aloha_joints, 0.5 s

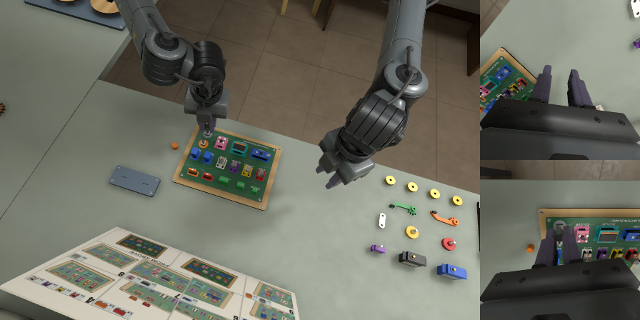R joints -3 24 -47 103 -65 -75 104, 204 -90 57, 0 0 -100, -19 98 0, 15. L joints -26 0 -1 118 -20 -92 -27, 274 212 120, 0 0 -100, 74 67 0, 30. Torso joints 625. Base. Camera 595 62 703, -45 -6 -89, -29 95 8
[-0.462, -0.005, -0.015, 2.058, -0.351, -1.597, -0.468, 0.32, -0.047, 0.415, -0.824, 1.800, -1.138, -1.304, 1.813, 0.16, 0.625, 0.000, 0.000, 0.000]

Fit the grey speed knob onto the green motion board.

[-0.461, -0.100, 0.188, 2.092, -0.112, -1.619, -0.222, 0.32, -0.047, 0.416, -0.824, 1.800, -1.139, -1.304, 1.814, 0.00, 0.625, 0.000, 0.000, 0.000]
